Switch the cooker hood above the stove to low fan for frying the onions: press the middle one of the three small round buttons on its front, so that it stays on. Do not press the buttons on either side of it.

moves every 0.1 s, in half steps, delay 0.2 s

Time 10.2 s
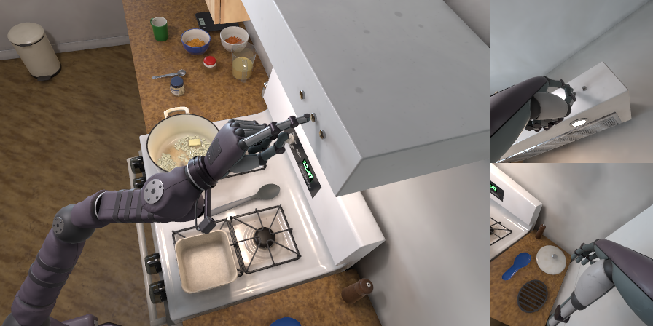C558 R522677218500600500596500530114t515476637i521609641m504609641r487610636l472611618e438687182 L529621334596505528499599486000t535411605i529382640m505468567r491471561l479470556e408708326

hold
L499500498499500504500
L499500498498500508500
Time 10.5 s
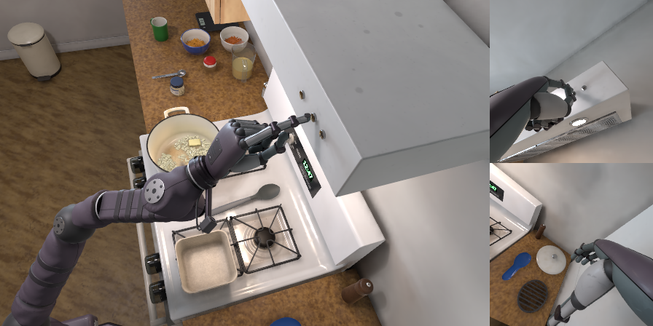C558 R522677218500600500596500530114t515476637i521609641m504609641r487610636l472611618e438687182 L529621334596505528499599486000t535411605i529382640m505468567r491471561l479470556e408708326

L501500496498500508500
L504498499498500506500
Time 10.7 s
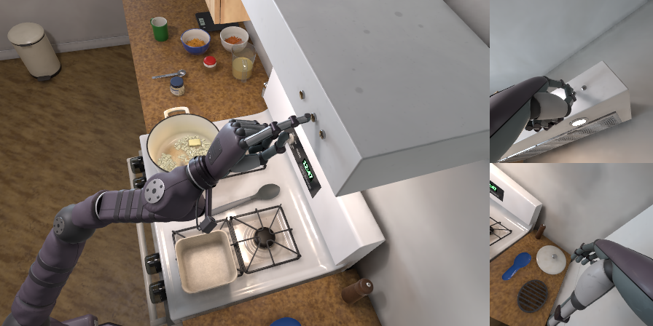C558 R522677218500600500596500530114t515476637i521609641m504609641r487610636l472611618e438687182 L529621334596506528497599486000t535411605i529382640m505468567r491471561l479470556e408707326

L506498500499498504500
L508498500
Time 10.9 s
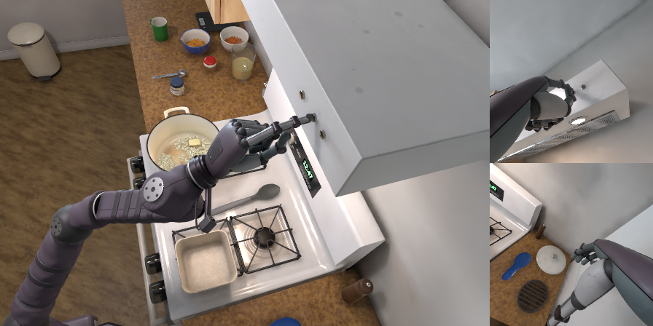C558 R522677218500600500596500530114t515476637i521609641m504609641r487610636l472611618e438687182 L529622334596509528495599485000t535411605i529382640m505468567r491471561l479470556e408706325

hold
L502500501
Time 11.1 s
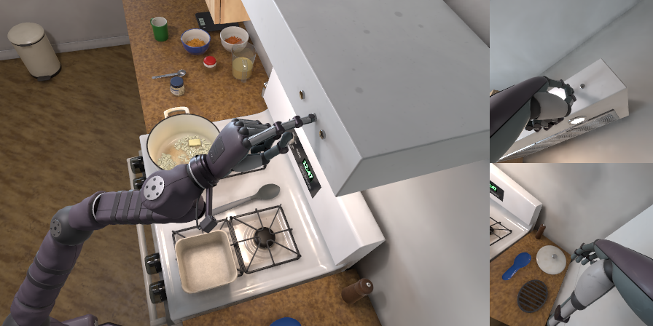C558 R522677218500600500596500530114t515476637i521609641m504609641r487610636l472611618e438687182 L530621334595510528494599485000t535411605i529382640m505468567r491471561l479470556e408706324

L487500496i501500500
L469500491
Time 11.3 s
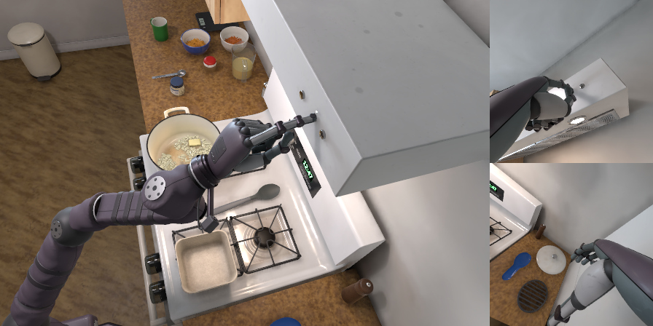C558 R522677218500600500596500530114t515476637i521609641m504609641r487610636l472611618e438687182 L530621334595510529494599485000t535411605i529382640m505468567r491471561l479470556e409706324

L441498482
L416498475
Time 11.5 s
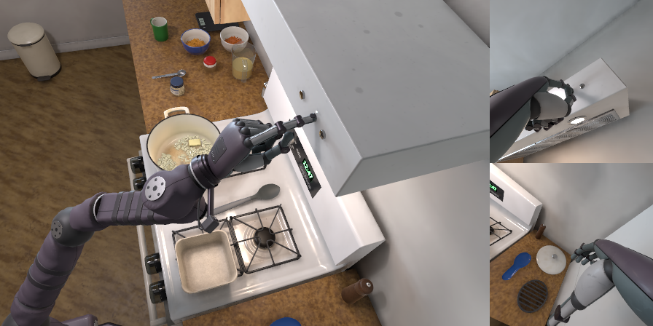C558 R522677218500600500596500530114t515476637i521609641m504609641r487610636l472611618e438687182 L530622334595510529494599485000t535411605i530382640m505468567r491471561l479470556e407705325

L393496468e378466518
L384500461
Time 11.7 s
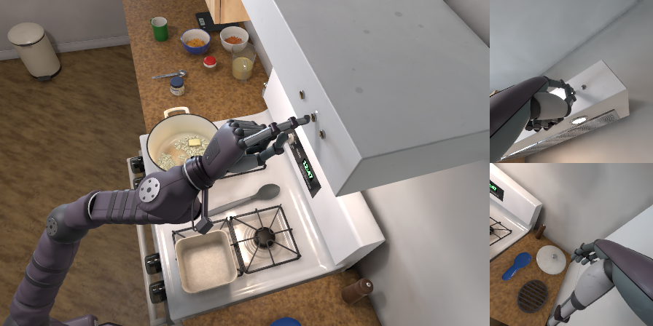C558 R522677218500600500596500530114t515476637i521609641m504609641r487610636l472611618e438687182 L522621332595510529494599485000t535411605i530382640m505468567r491471561l479470556e399703327

L393500460
L408502464
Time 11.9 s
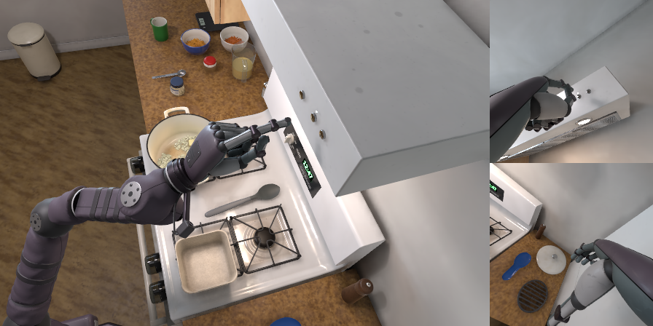C558 R522677218500600500596500530114t515476637i521609641m504609641r487610636l472611618e438687182 L515621331595510529495599485000t535411605i530382640m505468567r491471561l479470556e387700329

L431500473
L449500483
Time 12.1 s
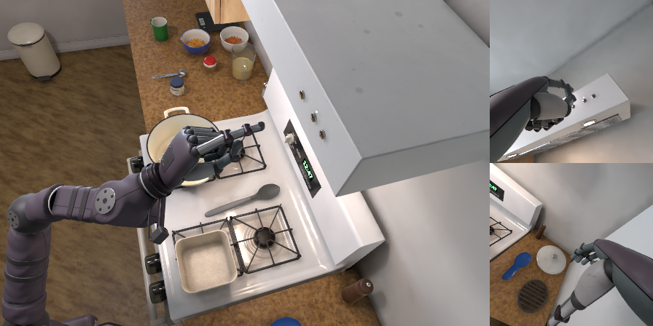C558 R522677218500600500596500530114t515476637i521609641m504609641r487610636l472611618e438687182 L506621327595510529495599485000t535411605i530382640m505468567r491471561l479470556e379699329

L470498489
hold
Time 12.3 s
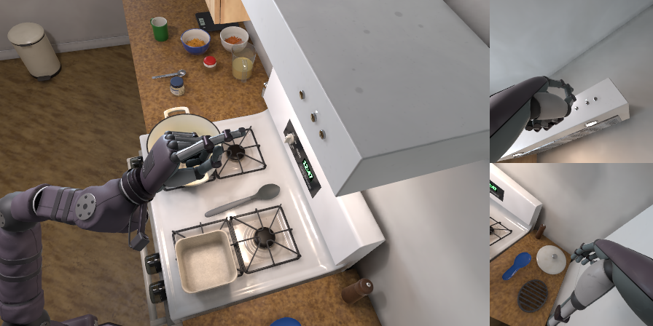C558 R522677218500600500596500530114t515476637i521609641m504609641r487610636l472611618e438687182 L500622325595510529494599485000t535411605i530382640m505468567r491471561l479470556e375699330

hold
hold
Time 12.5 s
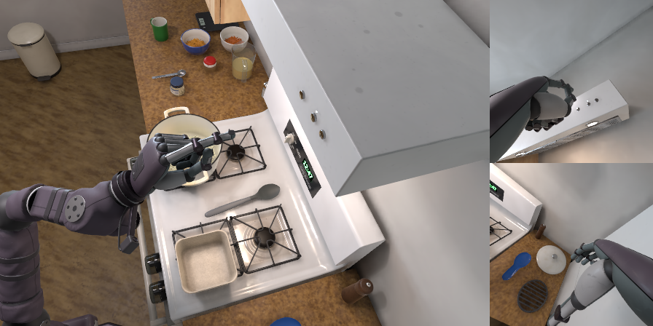C558 R522677218500600500596500530114t515476637i521609641m504609641r487610636l472611618e438687182 L498622324595510529494599485000t535411605i530382640m505468567r491471561l479470556e374700330

hold
hold
